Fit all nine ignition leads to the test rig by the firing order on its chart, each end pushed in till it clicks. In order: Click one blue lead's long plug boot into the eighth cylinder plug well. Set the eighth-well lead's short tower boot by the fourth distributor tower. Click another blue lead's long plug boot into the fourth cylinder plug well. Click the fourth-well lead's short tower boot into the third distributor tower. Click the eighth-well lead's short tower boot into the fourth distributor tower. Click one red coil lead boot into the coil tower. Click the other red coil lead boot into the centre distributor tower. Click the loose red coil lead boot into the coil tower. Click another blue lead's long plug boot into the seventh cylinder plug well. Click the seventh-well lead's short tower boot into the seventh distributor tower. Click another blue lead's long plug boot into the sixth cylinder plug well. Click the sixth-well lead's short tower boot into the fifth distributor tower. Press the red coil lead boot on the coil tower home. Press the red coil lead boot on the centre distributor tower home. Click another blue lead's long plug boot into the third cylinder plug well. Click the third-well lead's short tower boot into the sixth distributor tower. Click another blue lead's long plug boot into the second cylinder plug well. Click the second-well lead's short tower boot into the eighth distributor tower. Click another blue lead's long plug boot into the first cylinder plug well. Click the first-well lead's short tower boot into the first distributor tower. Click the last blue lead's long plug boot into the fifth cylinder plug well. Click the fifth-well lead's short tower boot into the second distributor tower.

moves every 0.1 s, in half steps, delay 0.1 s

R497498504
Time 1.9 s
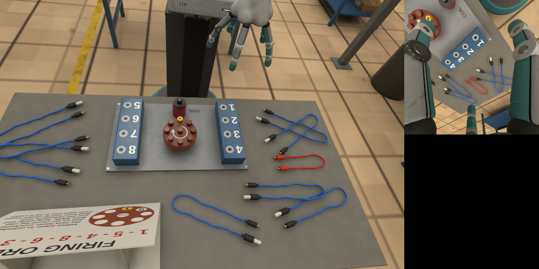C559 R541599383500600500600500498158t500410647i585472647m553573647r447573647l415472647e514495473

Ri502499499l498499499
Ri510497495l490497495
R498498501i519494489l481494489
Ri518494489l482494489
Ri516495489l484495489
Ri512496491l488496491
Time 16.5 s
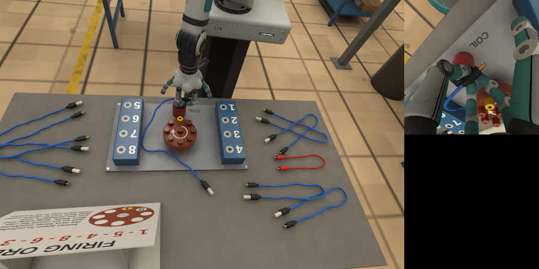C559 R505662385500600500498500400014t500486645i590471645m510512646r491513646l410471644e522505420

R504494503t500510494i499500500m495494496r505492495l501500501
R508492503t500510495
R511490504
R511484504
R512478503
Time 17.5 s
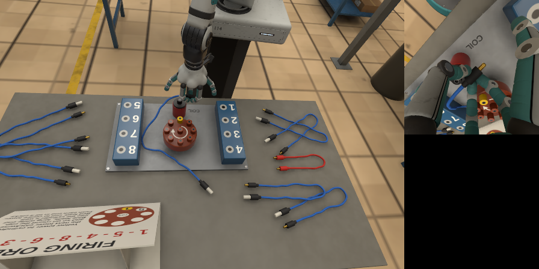C559 R508658386500600500498500400014t500486645i589471645m509513646r492513646l411471645e526502424

hold
Rt500510494m495493496r503490495
hold
hold
Rt500511494m495492496r504490495
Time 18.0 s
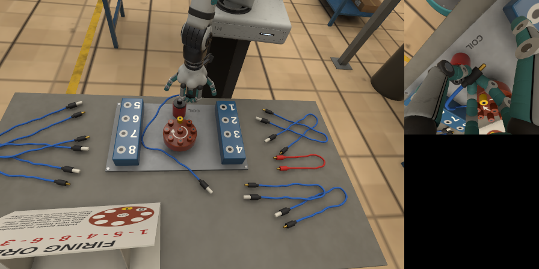C559 R508658386500600500498500400014t500486645i589471645m508513646r492513646l411471645e526502424

hold
Rt500511493m496491495r504489494
Rt500512493
hold
Rm496491495
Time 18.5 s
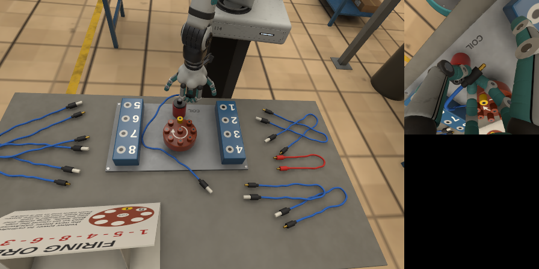C559 R508658386500600500498500400013t500486645i589471645m508513646r492512646l411471645e526502424

Rr504489494
Rt500513492m496490494
hold
Rt500514492r504488493
hold
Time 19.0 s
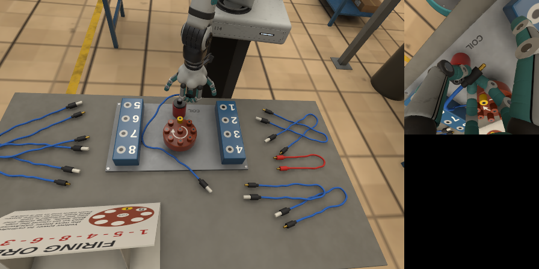C559 R508658386500600500498500400013t500486645i589471645m507513645r492512646l411471645e526502424

Rt500514491m496489494
Rr504488493
hold
hold
hold
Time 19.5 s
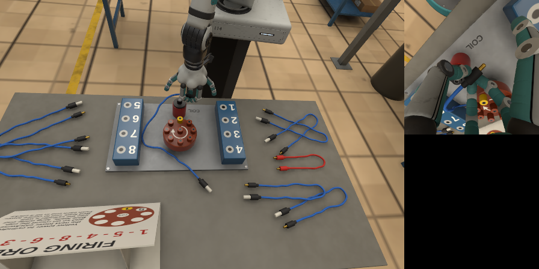C559 R508658386500600500498500400012t500486645i589471645m507512645r492512645l411471645e526502424

hold
hold
Rm497488494r503487493
R498492501
R495468503
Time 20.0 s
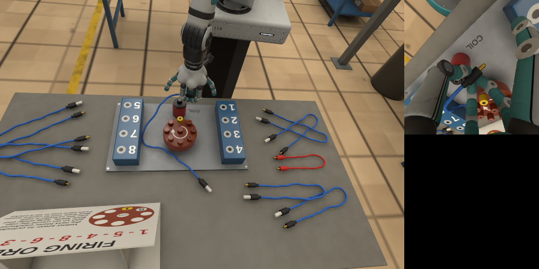C559 R508657386500600500498500400012t500486645i589471645m507512645r492511645l411471645e526502424

R490450503503500501500
R482456504516504510500
R473474504528510522500
R463486502528512535500
R459490502526510543500m498488494
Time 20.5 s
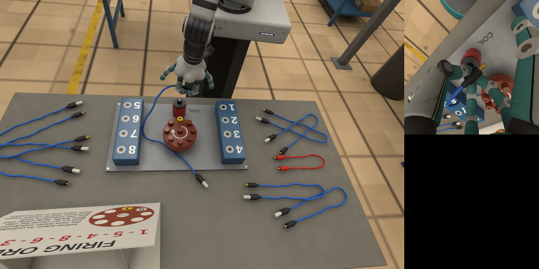C559 R503648387489598514493513401012t500486645i589471645m508512645r492511645l411471645e529500428

R458492505516508550500
R457494508505506555500
R461496508495502558500
R468502507484498554500
R477514507479494544500
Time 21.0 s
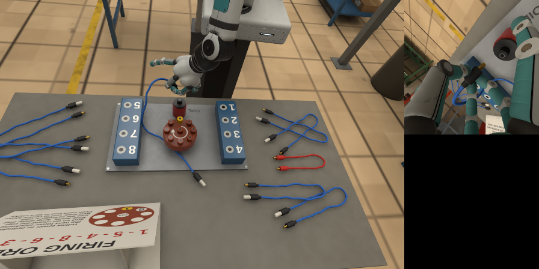C559 R490646388442579520479509403012t500485645i589471645m508512645r492511645l411471645e534504417

R483536506485494525500
R487554504494498510500
R492560502
R497552504
R499528503
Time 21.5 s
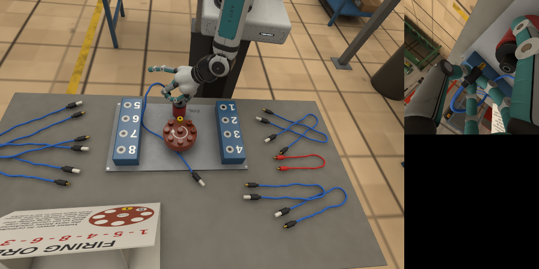C559 R487659388433573514481501402012t500485645i589471645m508512645r492511645l411471645e533514403

hold
Rt500515491m499489495r502488494
hold
hold
hold
hold
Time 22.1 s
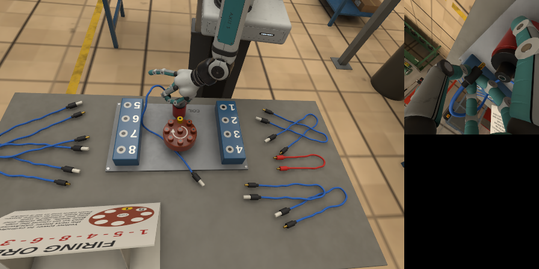C559 R487660388433573514481500402012t500485645i589471645m508511645r492511645l411471645e532515402

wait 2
R506500499496498491500
R512500497493498481500
R508500498497500486500
R506500499499500494500
R504498500497500490500
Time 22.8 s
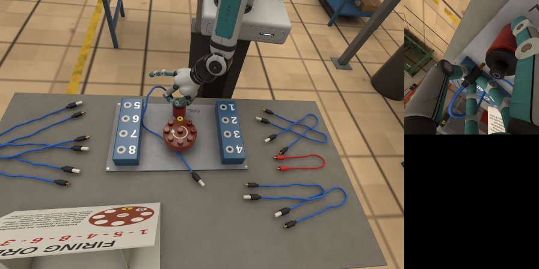C559 R489661388440579511482500402012t500485645i589471645m508511645r492511645l411471645e532512406

R505496502497500484500r501488494
R504496503496500482500
R504496503496500482500
R505498502497500479500
R504498503497500479500t500513492m499489495r502493496
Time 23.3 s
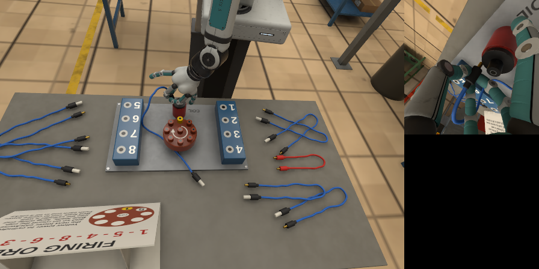C559 R490660387450586509482499402011t500486645i589471645m509512646r491508645l411471645e529509411

R501496502497500481500t500510495m490491493r508497496
R501496502496500482500t500507496m489492493r508499497
R501498502497502488500
Rt500508495
hold
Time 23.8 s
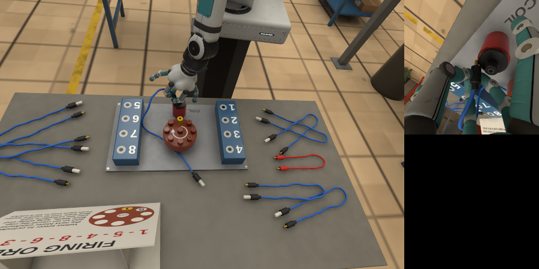C559 R491660388465593507481500402005t500492642i589471645m511511646r493504642l411471645e526506416

Rr506497497
hold
hold
hold
hold
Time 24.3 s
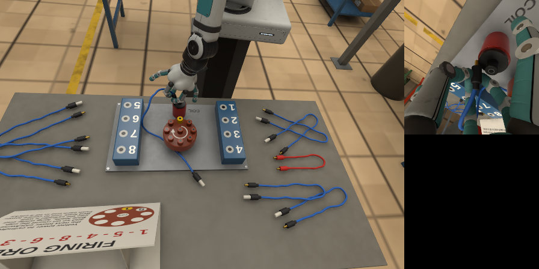C559 R491660388465593507481500402006t500491643i589471645m512513647r494504642l411471645e526506417

R489492501
R481480503
R484454499
R497434490499498503500t500505498i500500501m495495497r504498498
R519444457500486504500t500506497m494495496r505497497
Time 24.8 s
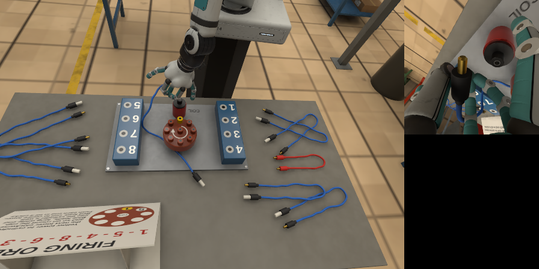C559 R489653387465593506481499402000t500494641i589471645m506506643r494504642l411471645e528501425

R537468422500476509500t500506496
R547484401501470511500t500494504i523493484m501504503r499505504l476493484
R549492396501470511500t500495503i523493484m501503502r499505503l477493485
R548492394499470512500t500502499i514496490m497498498r503500499l487496491
R547494397498470510500t500499502i507498494m499500501r500502502l494498494
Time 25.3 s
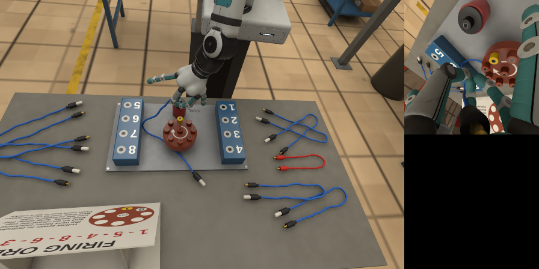C559 R500646363456590497505500400005t500490645i609465633m508509645r493508645l391465633e536504417

R542500413498472510500t500501500i502499498m498499499r502499499l498499498
R532508433497478508500t500506496i497501503m495495496r505495496l503501502
R518520460497488504500t500498501i501499499m500501501r500502501l498499498
R507530483t500502499i499500500m497498499r502499499l499500500
R501522497t500506497i498501502m495495497r505495497l504501504
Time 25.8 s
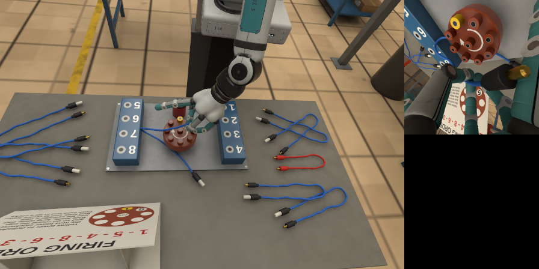C559 R509649344451586488524500403003t500492644i611464631m507508646r493507645l390464631e541510407

R498506501t500510494i494502505m493493494r506493494l506502505
Rt500506497i494502505m495495496r505496497l508502506
Rt500501500i494502505m498500499r502499499l506502505
Ri495502504
Ri497501502r502500500
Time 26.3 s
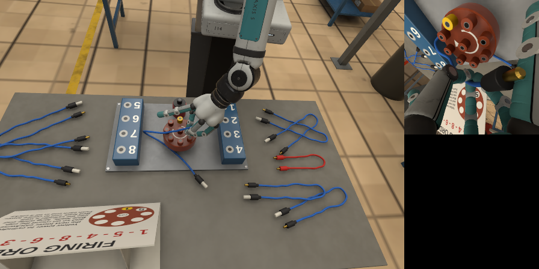C559 R509651344452587487524499403001t500493644i603467638m507506645r493506645l400467640e541511407

Rt500500499i499500500l499500499
Rt500499500i501499499m498500499l498499498
Ri504499497m498500500
Rt500495503i515495488m500502502r500503501l491497493
R495488494501506497500t500495503i512496491l490497492
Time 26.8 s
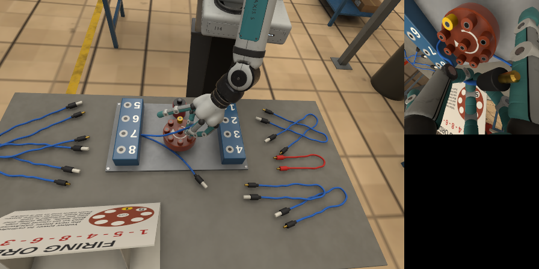C559 R509651344452587487524499403002t500492644i599468641m507507645r493506645l398467638e540511407

R485468478502518495500t500496503i508497493l491497492
R479458457501530488500t500499501i504499496
R478462437502538481500i504499496l497499497
R482478427503538474500t500501499i503499497l496499496
R490500420500534469500t500502499
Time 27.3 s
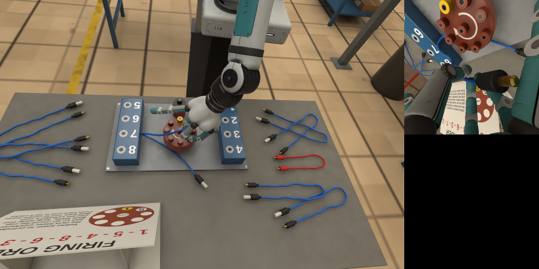C559 R505643333460592500500500400008t500487648i612464630m508509647r493509646l390464632e536514403

R494514420497530466500
R494522420496524464500
R497526426491520464500t500501499
R501530435489514468500
R505538442490508476500
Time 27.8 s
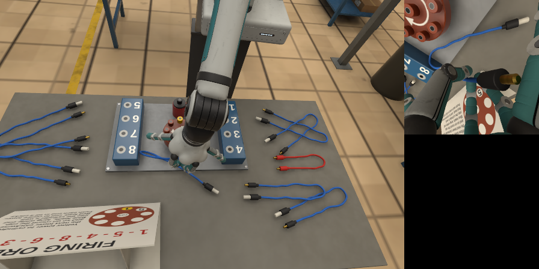C559 R505649311492600503475501403007t500489647i613463629m508509647r493509646l389464631e526530390

R512548443
R517558445498502496500
R522562449
R521562456
R518560464
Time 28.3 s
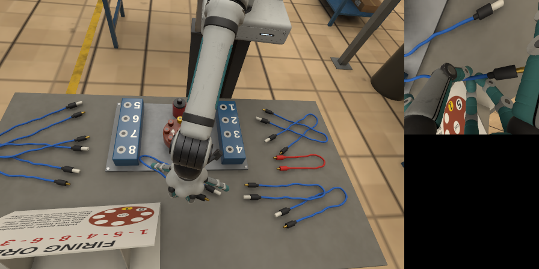C559 R509664295501600501473501404007t500489646i613463629m508509647r493509646l389464631e526550379

R513554476
R506546486
R504540494
R502540499
R500530500
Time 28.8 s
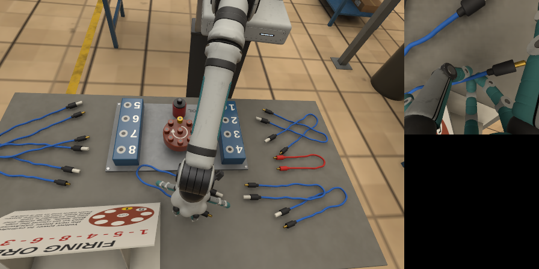C559 R512677290500600501473501404007t500489646i613463629m508509647r493509646l389464631e527561376

R498512501
R499500503
hold
hold
hold
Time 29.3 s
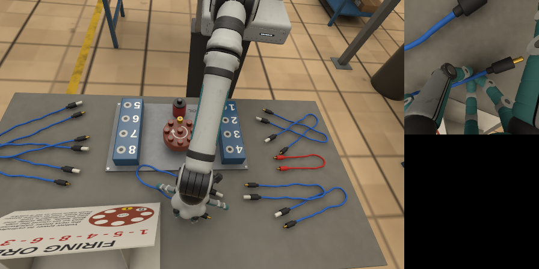C559 R512681290500600500473500404007t500489646i613463629m508509647r493509646l389464631e527564375

Rt500498500m500501499r499502500
Rt500494500m502504499r497505500
Rt500491500m504507499r495507500
Rt500492500m505507500r495507500
hold
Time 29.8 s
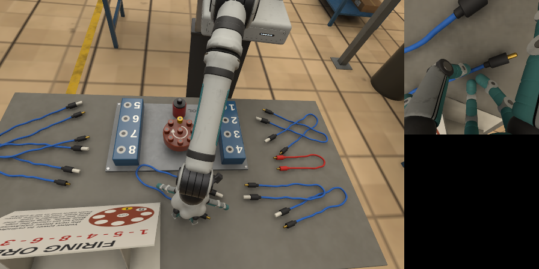C559 R512681290500600500473500404021t500481646i613463629m511515646r489515646l389464631e527564375

hold
hold
hold
R501494502
R503480501
R506464499
